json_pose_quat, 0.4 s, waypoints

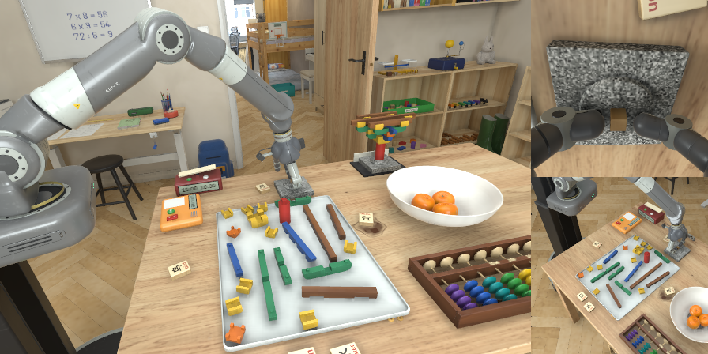R 764 104 35, 19 3 -98, 24 97 8, 24, tips 0 -25 157, 30 110 168, 0 22 160, -30 111 168. Base. Camera 276 -743 552, 37 81 -45, 89 -44 -7
{"arm": {"position": [0.764, 0.104, 0.035], "rotation": [0.093, 0.126, 0.987, 0.028], "gripper": 0.024, "thumb": [0.000, -0.025, 0.157], "index": [0.030, 0.110, 0.168], "middle": [0.000, 0.022, 0.160], "ring": [-0.030, 0.111, 0.168]}, "base": [0.000, 0.000, 0.000]}

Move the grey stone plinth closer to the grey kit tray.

{"arm": {"position": [0.764, 0.104, 0.054], "gripper": 0.028, "thumb": [0.000, -0.029, 0.158], "index": [0.030, 0.124, 0.157], "middle": [0.000, 0.023, 0.159], "ring": [-0.030, 0.125, 0.157]}}
